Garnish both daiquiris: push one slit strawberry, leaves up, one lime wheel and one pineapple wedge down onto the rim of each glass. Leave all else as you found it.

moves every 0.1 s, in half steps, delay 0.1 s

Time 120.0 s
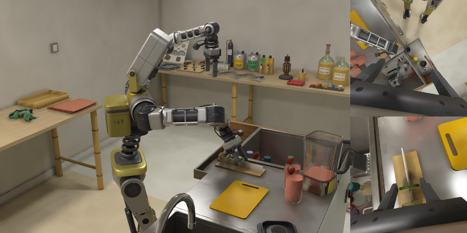C520 R577727696549582470447501415050e536648651 L539623734500600500478500598110e481593768

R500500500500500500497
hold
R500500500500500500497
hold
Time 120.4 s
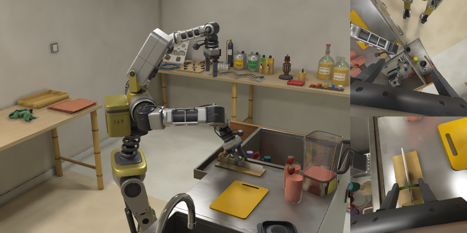C520 R577727696549582470447501415047e536648651 L539623734500600500478500598110e481593768

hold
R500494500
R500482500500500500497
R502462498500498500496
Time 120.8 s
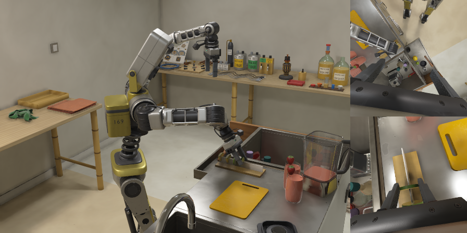C520 R577726696549582470447501415043e536647650 L539623734500600500478500598110e481593768

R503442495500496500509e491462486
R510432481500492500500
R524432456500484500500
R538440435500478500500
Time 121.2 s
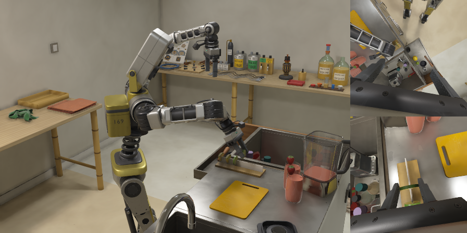C520 R579714693550582473451501413044e534641647 L539623734500600500478500598110e481593768

R545448421500474500500
R548458416498472500500
R550462416498472498500e452496424
R550468416500470498500e451500433
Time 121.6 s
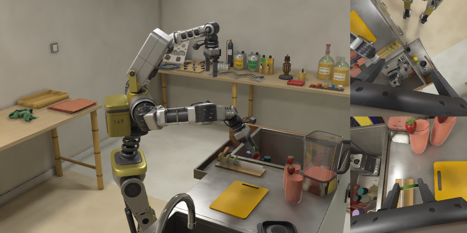C520 R590703675555582484471500404043e523637625 L539623734500600500478500598110e481593768

R550470414500470500500
R551474412500468500500
R551474412500468498500
R551478412500468498500
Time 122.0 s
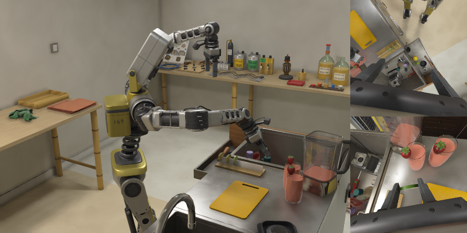C520 R601697656558582497494501400043e514640613 L539623734500600500478500598110e481593768

R551480412498468500500
R551482414498470500500
R551484414498470498500
R550486414500472498500
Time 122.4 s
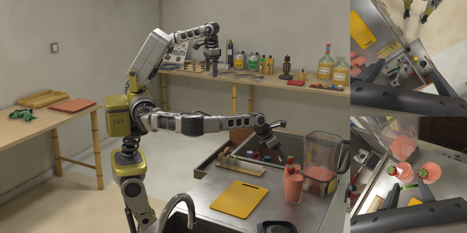C520 R612693638557582509516501401043e512643611 L539623734500600500478500598110e481593768

R548488416500474500500
R545492423498478500500
R539498435498482498500
R531506451498488498500
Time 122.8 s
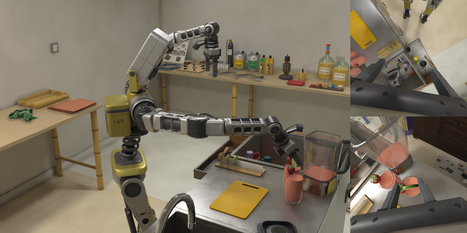C520 R622691622554582519532501405043e520647618 L539623734500600500478500598110e481593768

R517516472
R506518489
R499510496
hold
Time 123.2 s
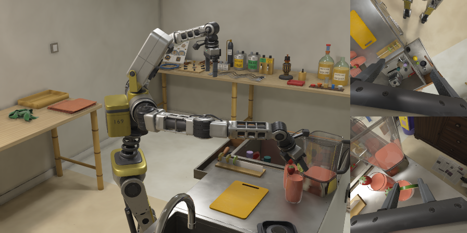C520 R624694619554582519534500406043e523649622 L539623734500600500478500598110e481593768

hold
R500500500500498500500
hold
hold
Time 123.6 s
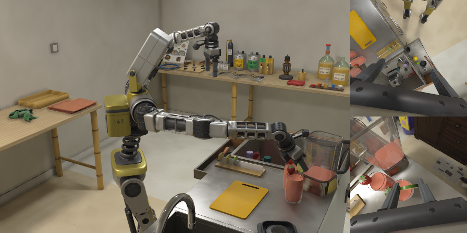C520 R624694619554582520534500406043e523649622 L539623734500600500478500598110e481593768

R500508500
R502516500500502500500
R502528500
R500536500
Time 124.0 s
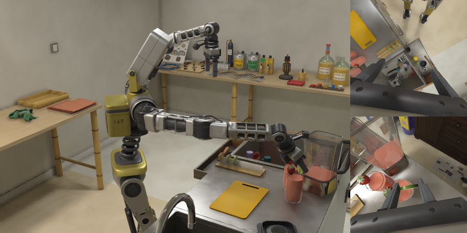C520 R624698619554582519534500406043e524651622 L539623734500600500478500598110e481593768

R500532500
R500522500
hold
hold
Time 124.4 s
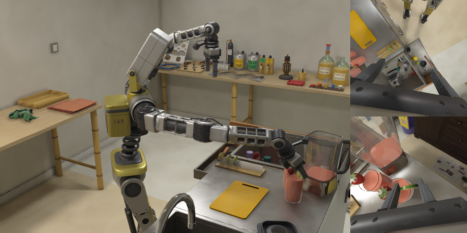C520 R624703619554582519534500406043e524653622 L539623734500600500478500598110e481593768

hold
R500510500
R500520500
R502526500
R502522500
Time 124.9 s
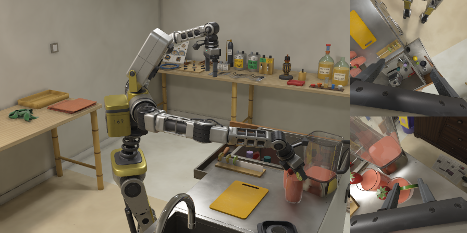C520 R624705619554582519534500406043e524655622 L539623734500600500478500598110e481593768

R500514498
R500506500500500500510
R500504500500500500507
R500502500
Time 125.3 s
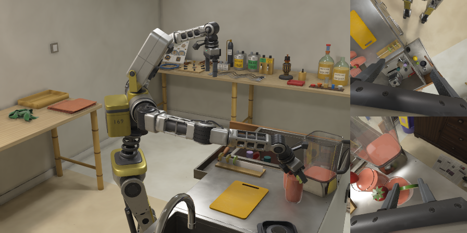C520 R624708618554582519534500406053e524656622 L539623734500600500478500598110e481593768

hold
R500496500
R500486500
R500472500
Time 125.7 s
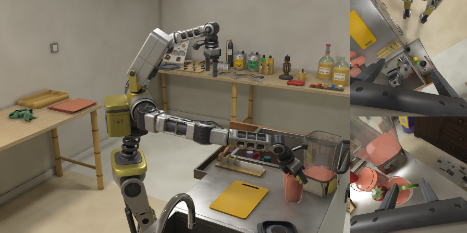C520 R624707618554582520534500406050e524655622 L539623734500600500478500598110e481593768

R495454505500502500500
R491444514500506500504e481458479
R478450533500512500500e466456464
R466466554500514502500e457464460
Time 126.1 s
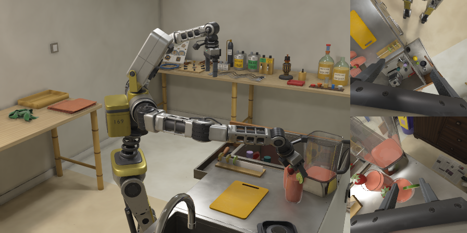C520 R623698621555582518531500405054e520648617 L539623734500600500478500598110e481593768

R455480571500518500500e455470460
R448490582500522500500e461470469
R441498592500526500500
R442504594502528502500
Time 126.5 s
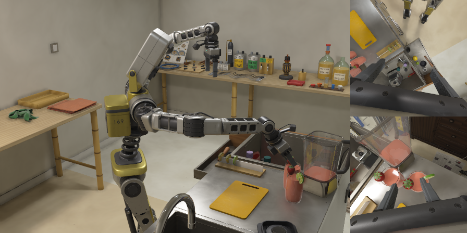C520 R613694636557582509517499401054e512642611 L539623734500600500478500598110e481593768

R442510594502530502500e500494502
R441514592500530502500
R441516592500530500500
R443518591502530500500
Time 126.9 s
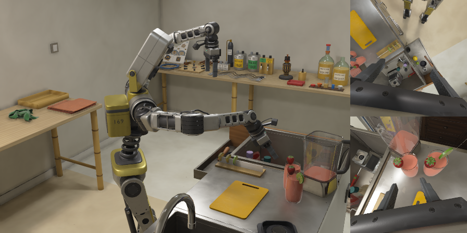C520 R601696653557582499498500400054e512641611 L539623734500600500478500598110e481593768

R443522591502532500500
R443524589500532502500
R443526589500530502500e552484571
R443528589502528500500e551488579
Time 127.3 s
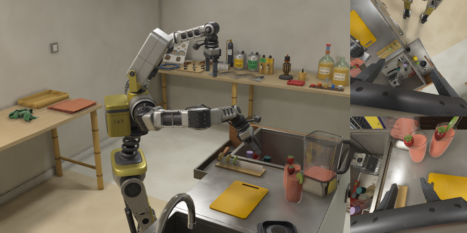C520 R589700672556582486476500403054e520638620 L539623734500600500478500598110e481593768

R445532589502528500500e551496587
R445536587500528500500e548504592
R449540580500524502500e542512591
R455546569500520502500e533522579
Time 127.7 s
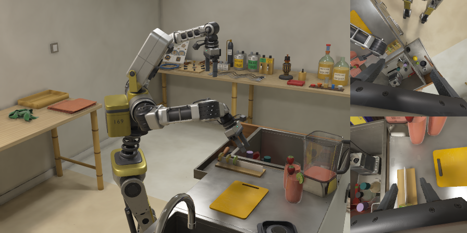C520 R575707693552581474455500411054e533638644 L539623734500600500478500598110e481593768

R469544549502514500500e522524559
R484538524502508500500e513522532
R497524505e505512513
R500512500
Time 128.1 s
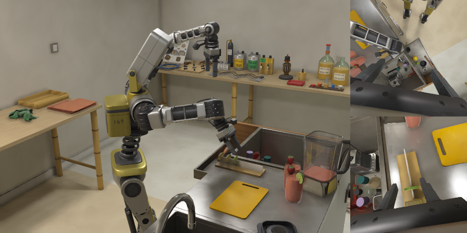C520 R570716701549582470447500415054e536642652 L539623734500600500478500598110e481593768

hold
hold
hold
R500508500
R498520498498500500500
